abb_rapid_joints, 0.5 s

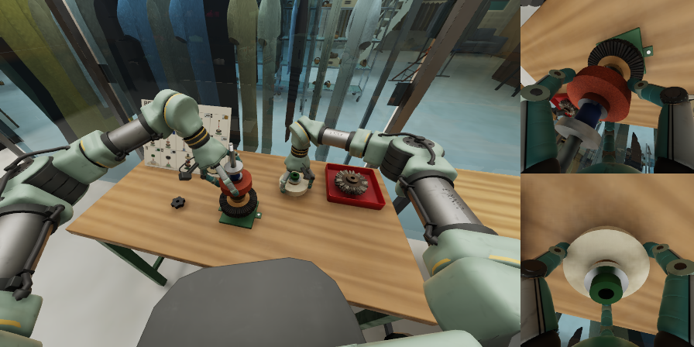R joints 85 31 -94 76 -123 99 129, 590 -207 33, 0 0 -100, 42 91 0, 113, tips 0 -66 148, 56 31 147, -56 31 147. L joints 84 28 -71 97 -115 105 116, 493 39 170, -7 -39 -92, 15 91 -39, 91, tips 0 40 145, 54 -26 147, -54 -26 147. Torso joints 253. Base. Head -7 43. Camera 109 -10 554, 72 -9 -69, -12 -99 0
T_ROB_R: MoveAbsJ [85.2,31.1,-93.9,75.5,-123.1,99.0,128.9], vmax, fine, tool0;
T_ROB_R: g_MoveTo 112.7;
T_ROB_R: Set_thumb [0.0,-65.6,147.6];
T_ROB_R: Set_index [55.9,30.6,146.8];
T_ROB_R: Set_middle [-55.8,30.7,146.8];
T_ROB_L: MoveAbsJ [83.7,28.4,-70.8,97.4,-114.7,104.9,116.3], vmax, fine, tool0;
T_ROB_L: g_MoveTo 90.6;
T_ROB_L: Set_thumb [0.0,40.5,145.4];
T_ROB_L: Set_index [54.0,-26.4,147.1];
T_ROB_L: Set_middle [-53.6,-25.5,147.3];
Set_torso [253.4];
Set_base [0.0,0.0,0.0];
Set_head [-6.9,43.1];

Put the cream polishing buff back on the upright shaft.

T_ROB_R: MoveAbsJ [85.1,31.2,-93.9,75.5,-123.1,99.0,128.9], vmax, fine, tool0;
T_ROB_R: g_MoveTo 97.7;
T_ROB_R: Set_thumb [0.0,-45.4,147.8];
T_ROB_R: Set_index [23.9,14.6,144.8];
T_ROB_R: Set_middle [-23.1,13.9,143.7];
T_ROB_L: MoveAbsJ [81.7,28.8,-70.9,97.9,-115.3,103.1,116.6], vmax, fine, tool0;
T_ROB_L: g_MoveTo 97.0;
T_ROB_L: Set_thumb [0.0,44.6,145.5];
T_ROB_L: Set_index [57.2,-27.9,147.2];
T_ROB_L: Set_middle [-56.9,-27.7,147.4];
